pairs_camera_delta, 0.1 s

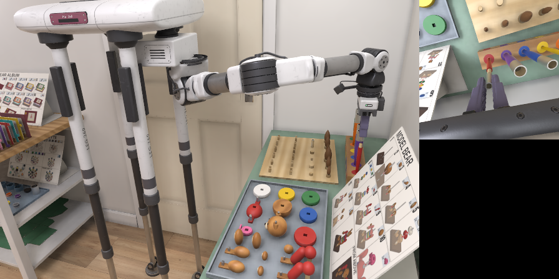R 483 -24 1014, 7 91 41, 34 -41 84, 12. Base. Camera 615, -6 -91 -41

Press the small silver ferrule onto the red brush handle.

position x=+0 y=+1 z=+1 rotation rx=+0.1 ry=+0.0 rz=+0.0 grip=-12 | base forward=+0 left=+0 turn_left=+0.0
